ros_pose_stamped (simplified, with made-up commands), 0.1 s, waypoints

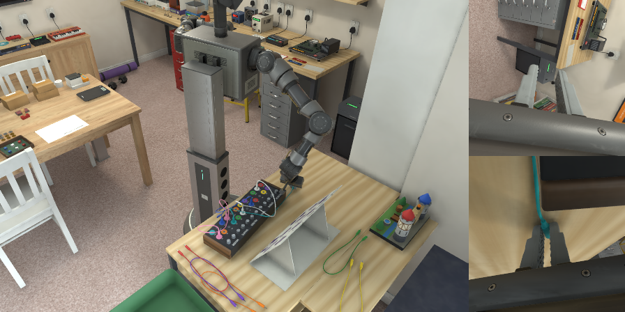R -27 -490 816, 49 8 -87, -16 99 0, 10. L 639 226 1157, 76 -5 -64, 63 -19 76, 25. Base. Camera -1340 -1031 2115, 65 45 -62, 56 -83 -2
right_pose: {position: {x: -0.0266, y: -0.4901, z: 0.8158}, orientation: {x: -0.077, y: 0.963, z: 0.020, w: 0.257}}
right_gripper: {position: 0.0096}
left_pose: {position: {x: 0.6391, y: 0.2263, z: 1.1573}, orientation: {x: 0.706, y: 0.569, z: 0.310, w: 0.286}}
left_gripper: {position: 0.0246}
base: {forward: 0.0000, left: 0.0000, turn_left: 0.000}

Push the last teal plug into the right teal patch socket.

right_pose: {position: {x: -0.0520, y: -0.5283, z: 0.8362}, orientation: {x: -0.085, y: 0.963, z: 0.023, w: 0.256}}
right_gripper: {position: 0.0000}
left_pose: {position: {x: 0.6388, y: 0.2260, z: 1.1578}, orientation: {x: 0.709, y: 0.566, z: 0.311, w: 0.282}}
base: {forward: 0.0001, left: 0.0000, turn_left: -0.001}
